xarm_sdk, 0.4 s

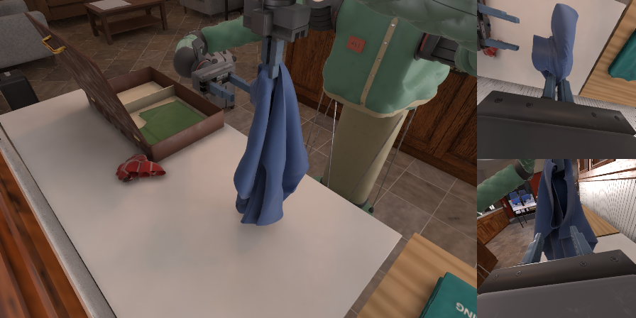R 697 -67 380, 0 100 -4, 100 0 0, 52. L 729 53 488, 0 0 -100, -3 100 0, 6. Base. Camera 1146 394 736, -52 -53 -67, -72 69 1
right.set_servo_cartesian([697.1, -67.2, 380.1, -172.5, -87.9, 82.3])
right.set_gripper_position(400)
left.set_servo_cartesian([729.1, 53.0, 488.4, -180.0, 0.3, -178.4])
left.set_gripper_position(47)
base.move(0.0, 0.0, 0.0)

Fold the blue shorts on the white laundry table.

right.set_servo_cartesian([700.3, -20.1, 379.7, -174.0, -87.9, 83.7])
left.set_servo_cartesian([727.9, 52.3, 489.9, -180.0, 0.3, -178.5])
left.set_gripper_position(48)
base.move(0.1, 0.0, 0.0)
